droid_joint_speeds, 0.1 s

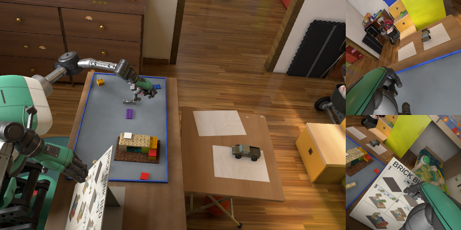R joints 159 63 -68 119 -75 112 -120, 423 -206 1032, 0 0 -100, 100 0 0, 96, tips 15 -12 123, 21 106 124, 4 106 125, -13 107 122, -28 104 102. L joints 123 65 -74 101 66 -89 53, 651 336 848, -1 0 -100, -93 -36 1, 22, tips 17 -21 106, 17 -72 108, 7 -44 74, -10 -40 66, -21 -39 60. Torso joints 28. Base. Camera 648 -717 1821, 10 70 -71, 99 -3 11

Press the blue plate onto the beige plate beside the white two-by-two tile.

[0.01, -0.01, 0.01, -0.01, 0.00, 0.01, 0.00, 0.00, 0.000, 0.000, 0.000, 0.000, 0.000, 0.000, 0.000, 0.000, 0.000, 0.000, 0.000, 0.000, 0.000, 0.000, 0.000, 0.10, -0.09, -0.13, -0.21, -0.19, -0.25, 0.48, 0.77, 0.000, 0.000, 0.000, 0.000, 0.000, 0.000, 0.000, 0.000, 0.000, 0.000, 0.000, 0.000, 0.000, 0.000, 0.000, -0.003, 0.000, 0.000, 0.00]
